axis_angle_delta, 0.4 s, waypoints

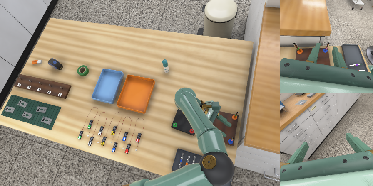R 471 -373 234, 85 14 -50, 13 -99 -6, 110. L 551 354 116, 49 -65 -58, -80 -60 0, 36. Camera 331 192 1042, -3 44 -90, 91 -35 -21

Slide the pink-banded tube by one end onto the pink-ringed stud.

right position: 0.0 0.0 0.0
left position: 0.0 -1.2 -0.9; rotation: 0.00 0.01 -1.00 3.5
